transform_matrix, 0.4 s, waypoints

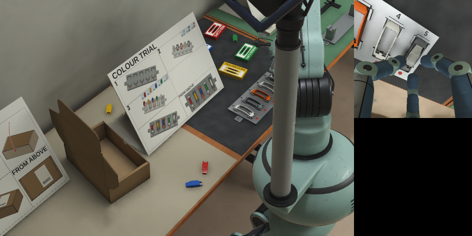R 229 -341 858, 2 0 -100, 1 -100 0, 26, tips 0 -20 147, 19 11 146, -18 10 147. Base. Camera -415 1060 2131, 44 -55 -71, -78 -62 0
matrix: 1.000 0.011 0.020 0.229 0.011 -1.000 -0.002 -0.341 0.020 0.002 -1.000 0.858; gripper: 0.026; thumb: 0.000 -0.020 0.147; index: 0.019 0.011 0.146; middle: -0.018 0.010 0.147
base: 0.000 0.000 0.000

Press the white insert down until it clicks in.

matrix: 1.000 0.011 0.020 0.229 0.011 -1.000 -0.002 -0.341 0.020 0.002 -1.000 0.851; gripper: 0.010; thumb: 0.000 -0.011 0.147; index: 0.013 0.008 0.146; middle: -0.011 0.006 0.147
